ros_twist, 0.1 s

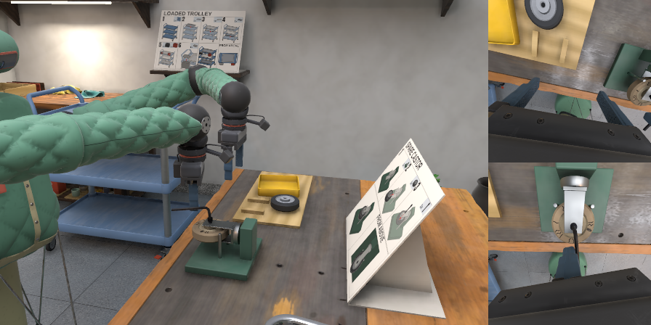R 637 171 131, 0 0 -100, 50 -86 0, 0. L 619 394 158, 0 0 -100, 27 -96 0, 110. Camera 1207 -606 557, -46 83 -31, 87 49 1

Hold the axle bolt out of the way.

right_twist: {linear: {x: 0.000, y: -0.001, z: 0.000}, angular: {x: 0.00, y: 0.00, z: 0.00}}
right_gripper: {position: 0.000}
left_twist: {linear: {x: 0.000, y: -0.001, z: 0.000}, angular: {x: 0.00, y: 0.00, z: 0.00}}
left_gripper: {position: 0.110}
